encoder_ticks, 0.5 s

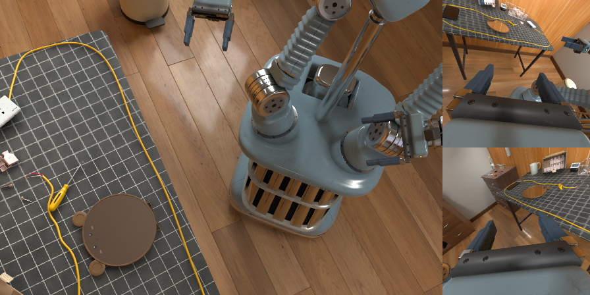R joints 49 -51 -27 114 45 89 102, 151 -388 217, 93 19 -30, 15 -98 -13, 90. L joints 7 -33 16 114 48 74 123, 275 73 240, 28 -86 -43, -89 -41 22, 91. Torso joints 248. Camera 880 -162 1236, -41 -8 -91, -35 93 8
2601,1465,1746,3342,2560,3057,3209,90,2128,1675,2228,3346,2600,2892,3453,91,248

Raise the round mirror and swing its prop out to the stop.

2646,1433,1897,3375,2468,2841,2997,75,2154,1744,2342,3332,2606,2757,3483,8,248
